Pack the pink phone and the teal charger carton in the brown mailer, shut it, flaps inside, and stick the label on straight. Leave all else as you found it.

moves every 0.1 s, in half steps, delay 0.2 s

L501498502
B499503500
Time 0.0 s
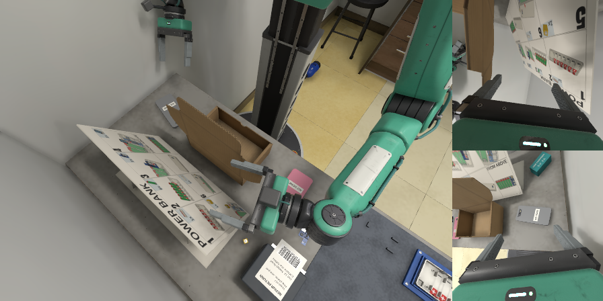C564 R451634396487578439418526551110e532567481 L493614283408511537463498407110e609611329

B496512500
R503498501 B492524501
B488535501
R511494500 B484544502
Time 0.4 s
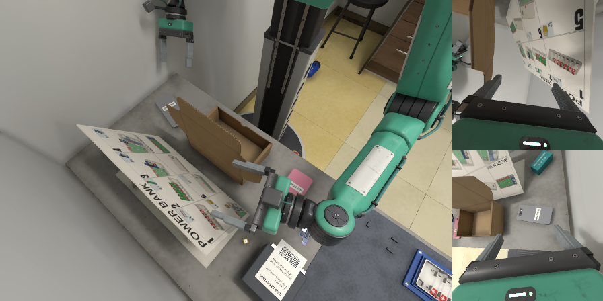C564 R453634395487578439418527551110e534568480 L495614283408512537463498407110e611611329

B482552502
B480558502
B479561502
L500500500 B479561502
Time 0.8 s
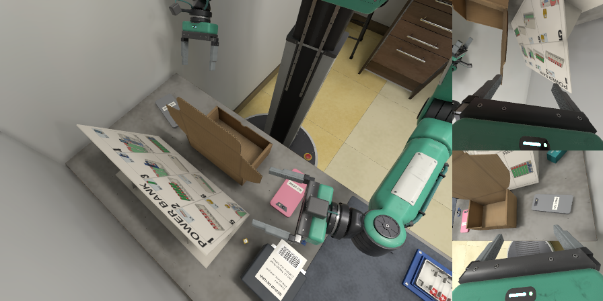C564 R475634390487578439418526551110e552567476 L518614278408511536463498407110e630611325

B480559502
B481554502
B483548502
B487539501
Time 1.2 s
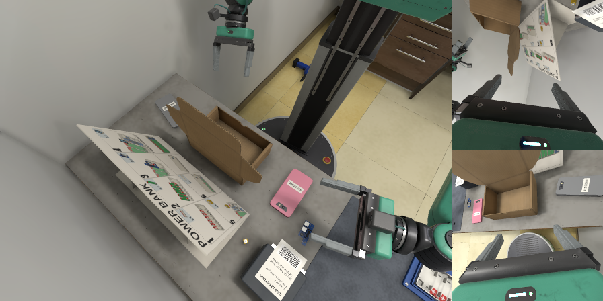C564 R502633383487578439418526550110e579567470 L545614271407511536464498407110e657611319

B490529501
B494517501
hold
hold
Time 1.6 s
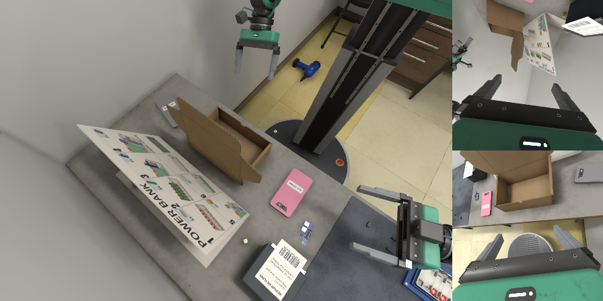C564 R518633379487578439417526550110e596567466 L562614267407511535464498407110e675611315

hold
hold
hold
hold
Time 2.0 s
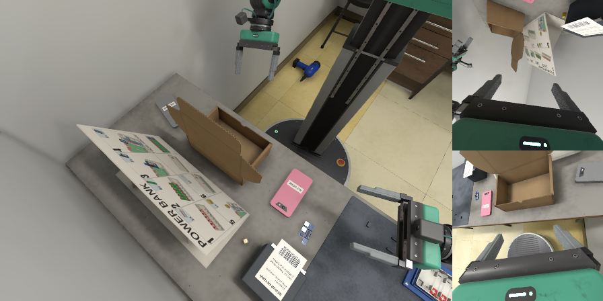C564 R517634379488578438417526550110e597568466 L561614268407512535464498407110e676611315

hold
hold
hold
hold
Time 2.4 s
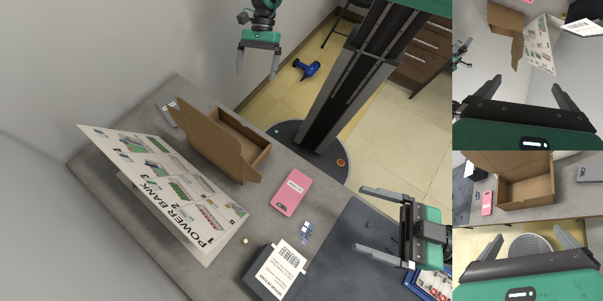C564 R518634379487578438417526550110e598567465 L562614267407511535464498407110e677611315

R498496495496502500500
R492492486491504500500
R485490480487506499500e486510504
R480486474482508499500e481512506
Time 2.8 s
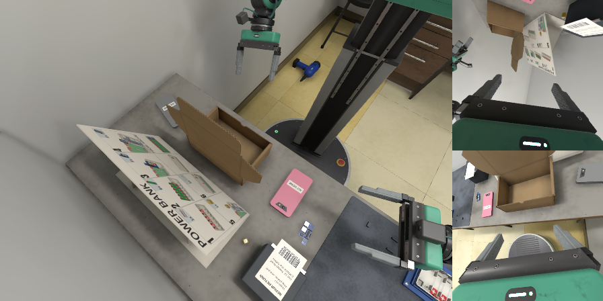C564 R518633378487577437418527550110e598568465 L562614267407511535464498407110e677611315

R473480468477510497500e478516505
R466474463472514497500e474518505
R460470459468516497500e469522505
R452464456463520495500e465524505
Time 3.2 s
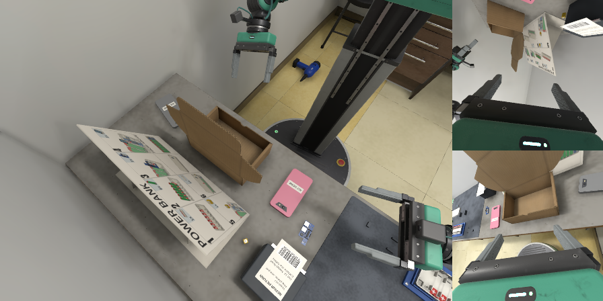C564 R513630372484567427422536551110e594570466 L562614267407511535464498407110e677611315

R445458459461524491500e462526504
R437454462458526488500e458528503
R428452466455528487500e453530503
R418452473456532485500e448532501
